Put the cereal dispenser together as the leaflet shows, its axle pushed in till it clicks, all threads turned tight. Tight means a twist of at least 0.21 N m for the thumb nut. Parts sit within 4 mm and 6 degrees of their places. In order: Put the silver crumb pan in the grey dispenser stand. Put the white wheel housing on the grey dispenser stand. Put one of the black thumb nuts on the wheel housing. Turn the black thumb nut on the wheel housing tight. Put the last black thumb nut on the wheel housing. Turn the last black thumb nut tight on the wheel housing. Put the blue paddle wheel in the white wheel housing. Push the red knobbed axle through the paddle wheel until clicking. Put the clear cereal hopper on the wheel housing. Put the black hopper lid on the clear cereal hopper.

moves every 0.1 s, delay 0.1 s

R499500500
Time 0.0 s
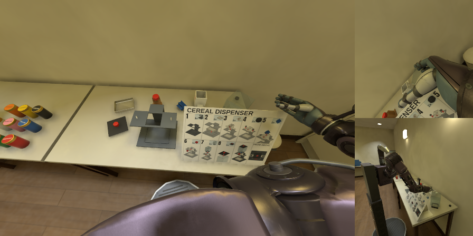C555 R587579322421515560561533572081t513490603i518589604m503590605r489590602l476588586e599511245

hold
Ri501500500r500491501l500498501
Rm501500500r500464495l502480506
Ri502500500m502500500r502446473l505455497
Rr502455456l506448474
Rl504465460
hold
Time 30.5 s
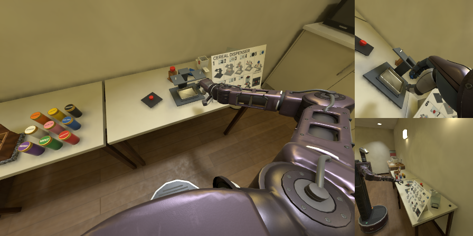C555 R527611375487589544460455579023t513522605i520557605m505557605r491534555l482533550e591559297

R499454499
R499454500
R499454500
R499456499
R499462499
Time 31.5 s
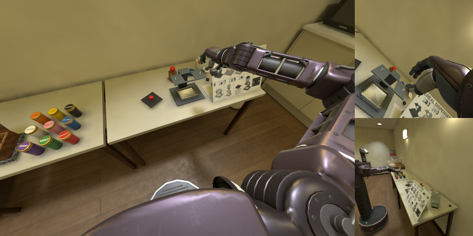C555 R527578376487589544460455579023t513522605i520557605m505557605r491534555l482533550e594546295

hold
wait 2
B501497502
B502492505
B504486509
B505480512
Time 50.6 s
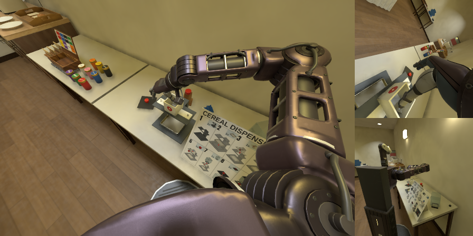C555 R481594338506597524404499527081t513489603i520588605m505590605r492534555l482533550e567543316

R510498498t500504502i500498501m500498500
R524495497499499500500t500514502i500488501m500488500
R539492496497498501500
R549490495496498501500i500490500m500489500
R556489495497498500500t500504500i500492499m500488500
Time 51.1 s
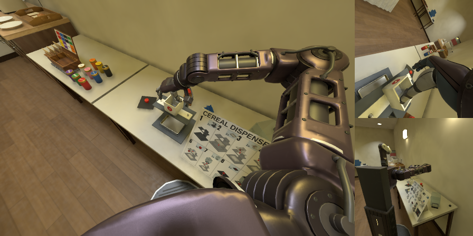C555 R493592337504598521403499525065t513501605i520576606m505579605r492534555l482533550e581543308

R559489494497497500500t500503499i500492500m500490500
R558490494496497500500t500502498i500497500m500495500
R558493494496497500500t500506499i500497500m500497500
R556506495495497500500t500502500i500497499m500496499
R551521496495497500500t501515499i499489499m500490498r500500498l501500499
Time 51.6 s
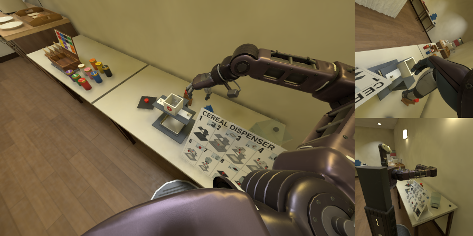C555 R523588335502599516402499521049t513508605i520569606m505569606r492534555l482533550e600548286

R539538497495497500500t500504500i500498500m500498500r499500500l501499500
R528550498496497500500t501518497i500493499m500494499r500500498l500500499
R519556499496497500500t499496500i501505500m500505501r500500501l500500501
R517558499496497500500l500500501
R516558499496498500500
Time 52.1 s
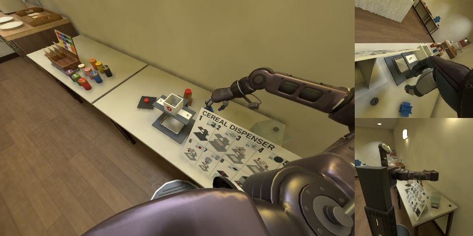C555 R540610334501600507401499516033t513518604i520563605m505564605r492534555l482533549e603553280

R516559499497498500500e494509513
R515556499497497500500e492508515
R514551499497498500500
R511542498498498500500
R508529499499499499500
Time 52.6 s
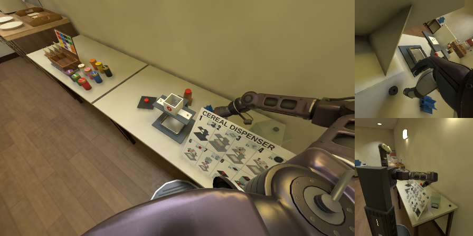C555 R548639333500600501401500512043t512512605i520567605m505567605r492534555l482533550e599558287

R504515499500499499500
hold
R499499499500500500500
hold
hold
hold
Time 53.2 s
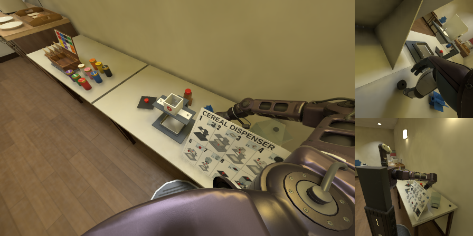C555 R549644333500600500401500511043t512512605i520567605m505567605r492534555l482533550e598560288

hold
R499499500
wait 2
R499509500
R499518501
R499523501
R499521501
R500519500
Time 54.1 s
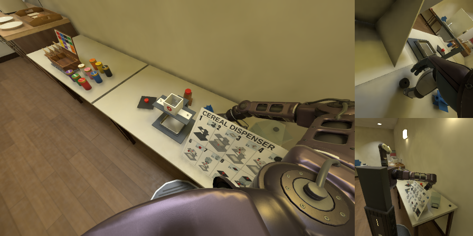C555 R549652333500600500401500511043t512512605i520567605m505567605r492534555l482533550e596564291

R500515499
R499508499
hold
R499500500
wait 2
Rt500506500i500495500m500495500
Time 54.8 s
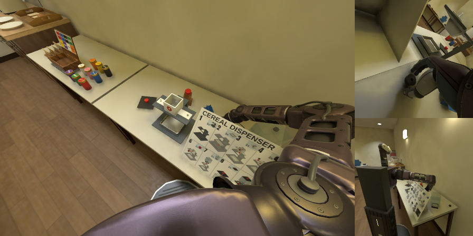C555 R549657333500600500401500511043t512512605i520567605m505567605r492534555l482533550e594567292

R499499499500501500500
R499499499500500500500t500506500m500495500
R499499500500499500500t500505500i500495500m500495500
Rt500504500m500495500
R499499500500501500500t500504500i500496500m500495500
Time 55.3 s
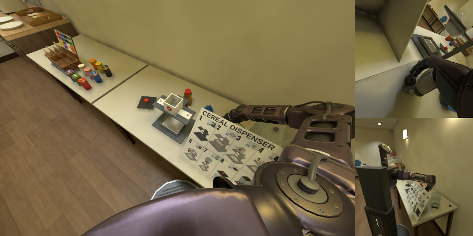C555 R549657333500600500401500510029t512519605i520560605m505560605r492534555l482533550e594567292

R500499499500500500500t500504500i500496500m500495500
Rt500505500i500496500m500495500
Rt500500499i500498500m500495500
R499499500t500504499m500499499
R499494500t501510497i499496499m500497498r500500499l500500499
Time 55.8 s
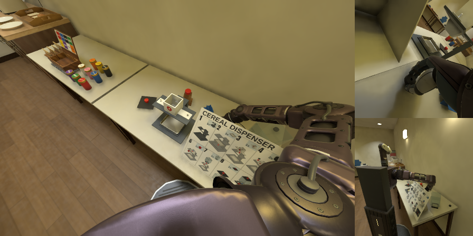C555 R550657333500600500401500510024t512520605i520557605m505555606r492534555l482533550e594567292

R499488499t502517495i499494498m500495497r500500497l500500498
R499482499t501513497i499495499m500495498l501500498
R499478499l501500498e506486495
R499477499i499494498m500494498r500500498l501500498
R499478500i499493498r500500498
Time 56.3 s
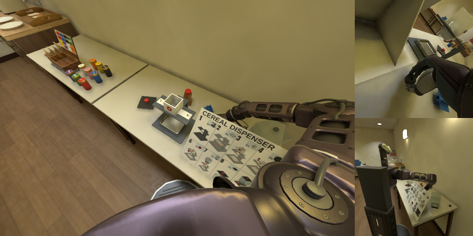C555 R549648333500600500401500510021t513523604i520558605m505555605r492534552l483533548e597562290

R499486500r500500498l500500498
Rr500500498l500500498
R499499499t501512497r500500498
Rt501513497r500500498l500500498
Rr500501498l500501498
R496494500
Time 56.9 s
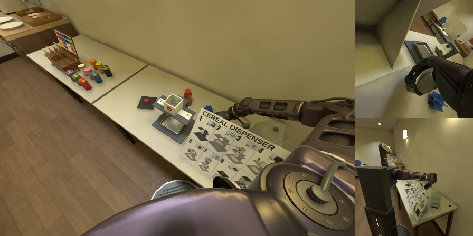C555 R550645333500600500401500510021t512523604i520557605m505555605r492534549l482533544e598560288

R492485502t501514496
R486472505i499493499m499493498r499501499l500501499
R479461506
R475453508t502514496i498492498
R473448508t502515496m500493497r500501499
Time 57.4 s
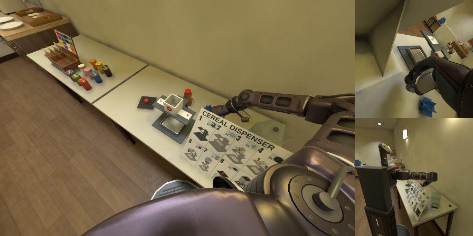C555 R542630336500600500401500510021t512523604i520557605m505555605r491535547l482535543e599556288

R472446509e497485507
R472447509e495484510
R472447509e491484512
R472448508e490484513
R470449509500502500500t501513496i500493498m500495498r500501500
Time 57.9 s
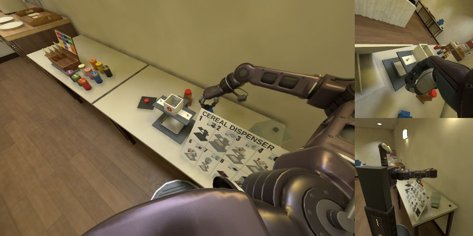C555 R528602341500600500401500510021t513523604i520557605m505555605r492536547l482535543e595548293

R466453511500505500500t500511498i500494499m500496499
R458461513499509500500
R451472516499515500500
R446484517500520501500t501511497e467480527
R443493518500523501500t501512496e462479527
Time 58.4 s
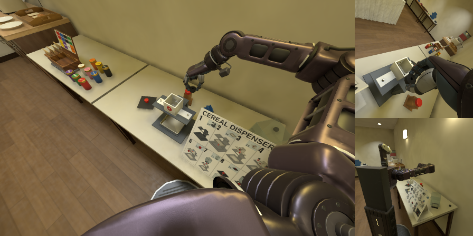C555 R506585348500600499405500530021t512523605i520557606m505555605r492536547l482535543e583538305

R443499518500525501500t501513496i499493498m500494498e456478526
R443501519500526501500t501515495i498492497m500493497
R445506518500525501500i498491497
R448515517500523500500
R461529512501518500500
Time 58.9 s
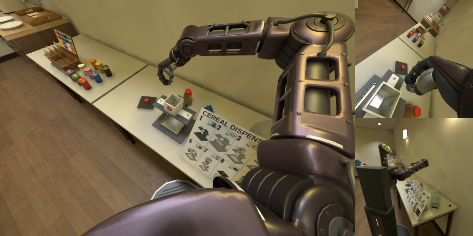C555 R478587358499600498426501567020t512523604i520557605m505555605r492536547l482535543e557530318

R481544505
R495548501e490523508
R501541499e496520505
R501530498t502513496i499492498m500495498
R500523498t501510498i499494499m500496499
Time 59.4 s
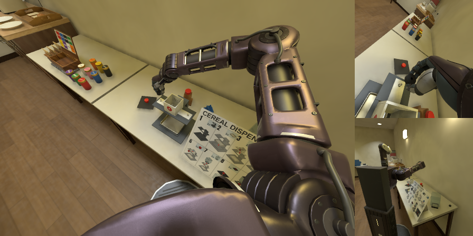C555 R473607359499600499431500573021t512523604i520557605m505555605r492536547l482535543e549539322

R499516499
hold
hold
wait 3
R500500499
R501501498500501501500
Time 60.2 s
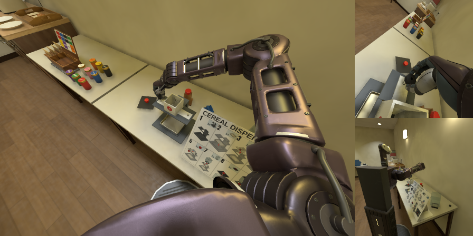C555 R474611359499600499431500573021t512523605i520558605m505555605r492536547l482535543e549541322

R501502498
R501502499
R500502499
R499502498500502500500
R499502498500504500500
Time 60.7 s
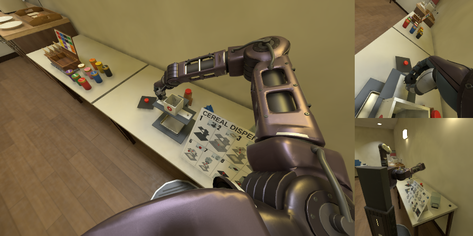C555 R474612359498600499432499574021t512523605i520558605m505555605r492536547l482535543e550543322

R499502499500505500500
R499502499500505500500
R499502499500506500500
R499502499500507500500
R500502499501508500500
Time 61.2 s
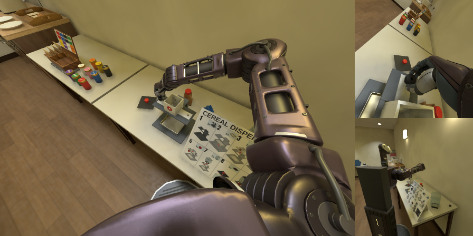C555 R474613359498600499440499580021t512523605i520558605m505555605r492536547l482535543e549544322

R500502498501509500500
R500502498500510500500
R499502498500513500500
R499502498500516499500
R499501498500518499500
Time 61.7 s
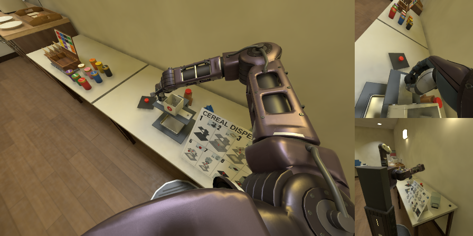C555 R474615359497600500456499590021t512523604i520558605m505555605r492536547l482535543e547546323

R499502498500519500500
R499502498500519500500i499492498
R499502498500519500500t502512497m500495498
R499502498500515500500t502514496i499491498m500494498
Rt503515496
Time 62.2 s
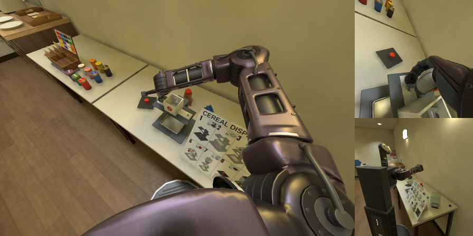C555 R474615359497600501488499599020t511523604i520557605m505555605r492536547l482535543e541549324

hold
hold
R499500499500500500500
hold
R499500499
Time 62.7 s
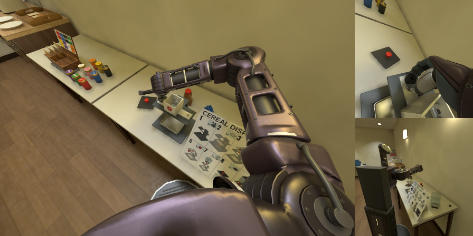C555 R474615359497600501492499600020t511524604i520557605m505555605r492536547l482535543e541549324

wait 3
Rt505514496i499490497
hold
Rt503510497i499493498m500495498
R499501499t500503500i499498500m500499500
R499502499499501499500t499499500i499502500m500502500
Rt499497500i500504500m500504500
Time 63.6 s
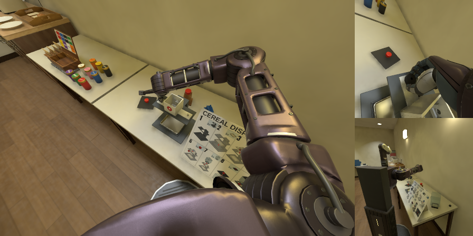C555 R474615359497600501492499600022t511522605i520558605m505555605r492536547l482535543e541549324

R499501498500500499500t500495500i500506500m500506500
R497500499500499498500t501491500i500508500m500509500r500500503l501498502
R496498499499499497500t502494500i500504500m500506500r500498505l500499504
Ri500501500r500497505
Rm501501500r500498504l500500502
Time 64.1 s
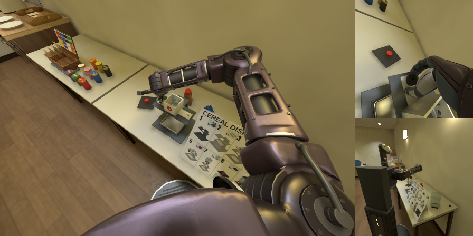C555 R473615359501600499491501600038t512514605i520565605m505564605r492535551l482533546e539548324

Rr500500503l500500503
Rr500500503
Rr500500502
Rl500500501
R499500499r500500501
hold
Rl501499501
hold
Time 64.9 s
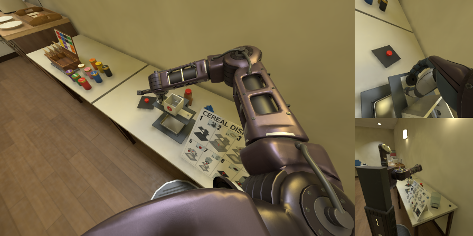C555 R473615359501600499491501600038t512514604i520564605m506564605r492534556l482533550e539548324

hold
R499499503501500500500
R498498508
R494498508
R490499505
R489499507t501504500
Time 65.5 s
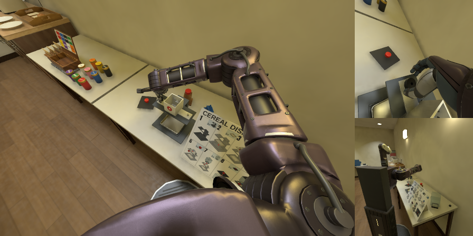C555 R471615362501600500491500600042t511510605i520564605m506564605r492534556l482532550e536549324

R492499511t502505500
R497499514t502508500
R502500514t501510499
R507500512t498511499
R512500509501500500500t496510499
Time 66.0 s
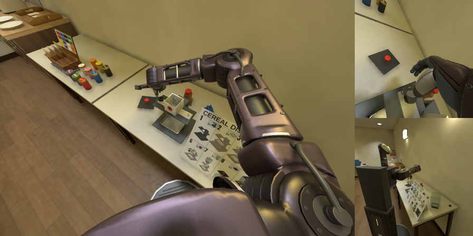C555 R470615367500600500491500600038t519514605i520564605m506564605r492534556l482532550e535550324

R514500503t493507499
R515500497t492503499
R512500491t492498500e512495499
R508500486t493493501
R502500484t495490501
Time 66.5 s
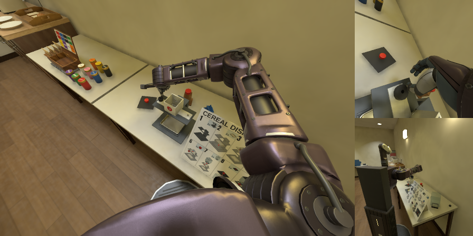C556 R476615366500600500492500600026t510526602i520564605m506564605r492534556l482532550e540549324

R497501484t498487502
R492500486t501486502
R489500489t503488502
R486500495t506492501
R487500501t507497501
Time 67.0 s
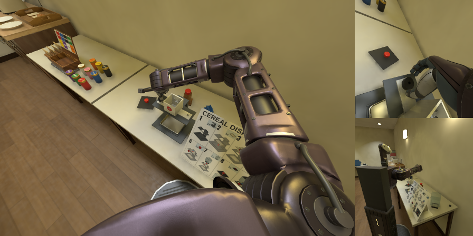C555 R473615362500600500491500600043t508509605i520564605m506564605r492534556l482532550e538549324

R489500506t506500500
R493499510t504502500
R498499512t503504500
R502499513t501507500
R507500511t499509500
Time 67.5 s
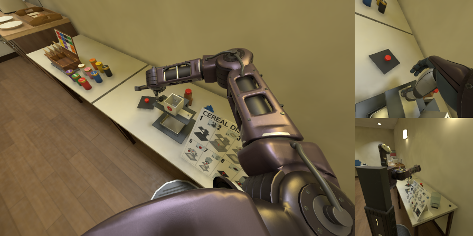C555 R470615367500600500491500600046t518506605i520564605m506564605r492534556l482532550e534550325

R511500508t496510499
R514500503t493509499
R515500497t489508499e513495499
R513500491t488502500
R510501486t488496500
